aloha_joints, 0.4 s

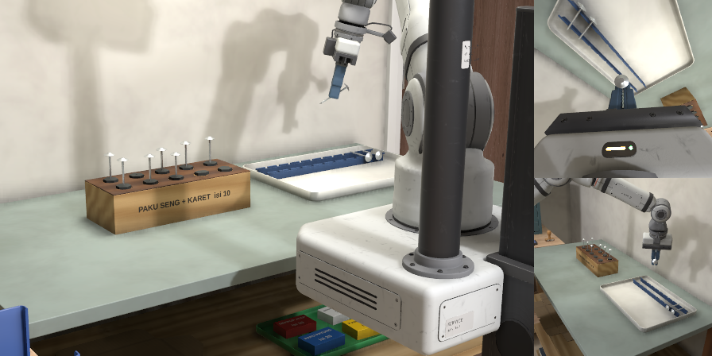R joints 30 45 69 14 65 90, 664 -297 182, 14 17 -98, -81 59 -1, 2. Torso joints 574. Base. Camera -813 948 506, 78 -56 -26, -58 -81 0
[0.529, 0.794, 1.202, 0.243, 1.127, 1.567, 0.02, 0.574, 0.000, 0.000, 0.000]

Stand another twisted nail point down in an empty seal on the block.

[0.418, 0.716, 1.332, 0.072, 1.092, 1.476, 0.00, 0.574, 0.000, 0.000, 0.000]
